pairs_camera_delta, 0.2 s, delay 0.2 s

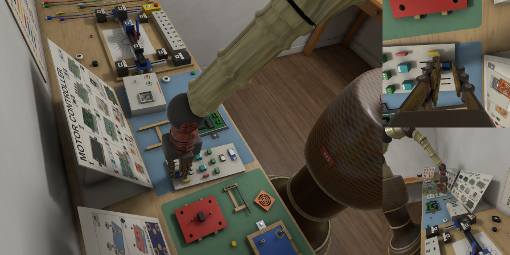R -40 129 782, -11 58 81, -94 20 -27, 22. Base. Camera 755, 10 -58 -81

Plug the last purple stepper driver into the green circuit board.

position x=+0 y=+3 z=+5 rotation rx=+0.0 ry=+0.1 rz=+0.0 grip=-15
